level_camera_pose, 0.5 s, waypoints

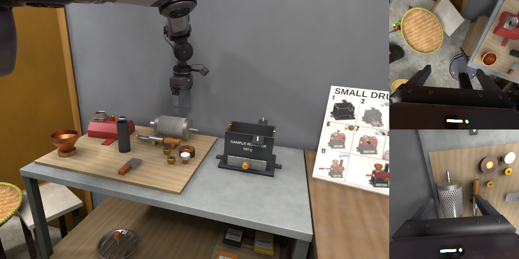R -42 292 993, -1 100 -1, -32 -1 -95, 100. L -663 86 898, 0 100 0, 100 0 -5, 110. Base. Camera 439, 1 36 93, 100 -2 0
R489573498499600499468499405100 L334522475500600500600500495110 B500500500

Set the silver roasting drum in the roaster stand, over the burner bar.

R479579505500600500468500405100
